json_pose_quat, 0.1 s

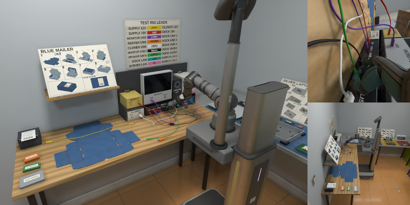R 642 -10 24, 61 -15 -78, 26 97 1, 0, tips 20 30 90, 16 46 91, 6 38 52. Base. Camera -641 873 753, 80 -45 -40, -50 -87 -1
{"arm": {"position": [0.642, -0.010, 0.024], "rotation": [0.329, 0.125, 0.935, -0.038], "gripper": 0.000, "thumb": [0.020, 0.030, 0.090], "index": [0.016, 0.046, 0.091], "middle": [0.006, 0.038, 0.052]}, "base": [0.000, 0.000, 0.000]}

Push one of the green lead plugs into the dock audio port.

{"arm": {"position": [0.645, -0.012, 0.025], "rotation": [0.329, 0.105, 0.938, -0.031], "thumb": [0.018, 0.044, 0.081], "index": [0.018, 0.034, 0.083], "middle": [0.006, 0.038, 0.053]}}
